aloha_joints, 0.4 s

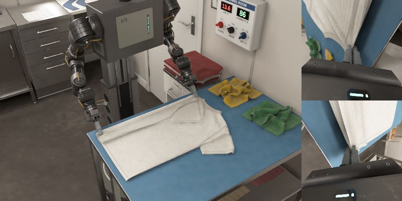R joints -51 -8 20 129 -22 -36 -80, 212 -314 844, 64 -5 -76, 76 -5 64, 4. L joints -46 21 -3 128 -2 -40 -71, 260 310 844, 65 -5 -76, -76 6 -65, 4. Torso joints 872. Base. Camera 1455 -795 1959, -68 45 -58, 57 82 -4
[-0.808, 0.360, -0.046, 2.230, -0.029, -0.691, -1.245, 0.04, -0.884, -0.131, 0.356, 2.255, -0.389, -0.628, -1.404, 0.04, 0.872, 0.000, 0.000, 0.000]

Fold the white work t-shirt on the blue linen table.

[-0.826, 0.362, -0.042, 2.224, -0.026, -0.670, -1.247, 0.02, -0.901, -0.148, 0.356, 2.243, -0.380, -0.590, -1.429, 0.00, 0.872, 0.000, 0.000, 0.000]
